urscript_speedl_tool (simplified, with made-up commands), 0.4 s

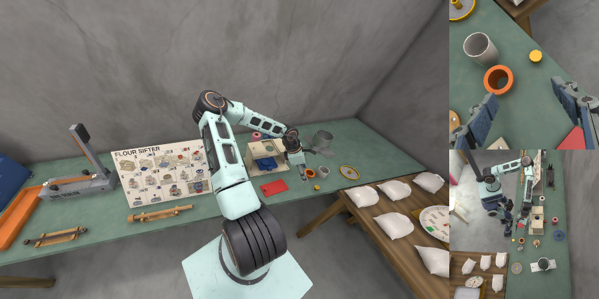R 412 644 445, 54 83 -13, -24 0 -97, 81. Base. Camera 728, 0 73 69, 100 0 0

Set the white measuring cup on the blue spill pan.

speedl(in_tool([0.108, -0.050, 0.040, 0.52, 0.50, -0.64]), a=5)
rq_move(99)
set_base([0.000, 0.000, 0.000])
